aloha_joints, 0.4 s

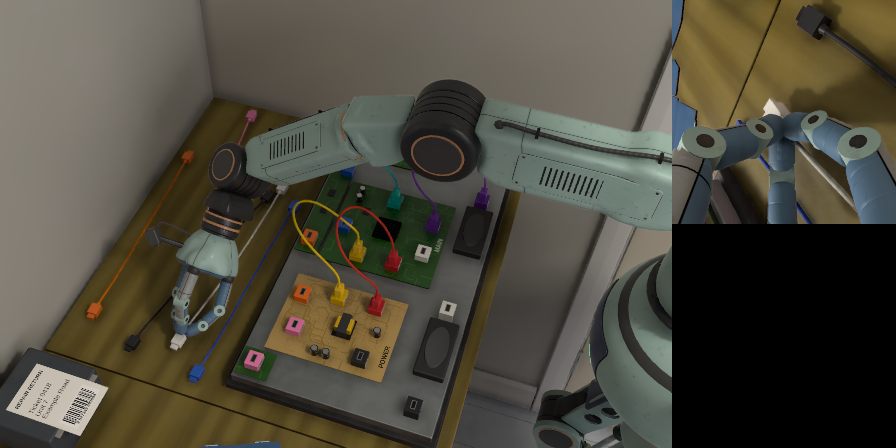R joints -1 75 46 60 63 63, 686 201 848, 10 78 -62, -7 -62 -78, 0, tips 0 -7 146, 7 3 147, -8 3 146. Torso joints 306. Base. Camera 246 785 1907, 21 -61 -76, -95 -33 0
[-0.010, 1.305, 0.802, 1.050, 1.101, 1.105, 0.00, 0.000, -0.007, 0.146, 0.007, 0.003, 0.147, -0.008, 0.003, 0.146, 0.306, 0.000, 0.000, 0.000]

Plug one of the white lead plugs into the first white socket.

[-0.010, 1.193, 0.880, 1.035, 1.118, 1.137, 0.00, 0.000, -0.003, 0.144, 0.000, -0.001, 0.142, -0.001, 0.001, 0.142, 0.306, 0.000, 0.000, 0.000]
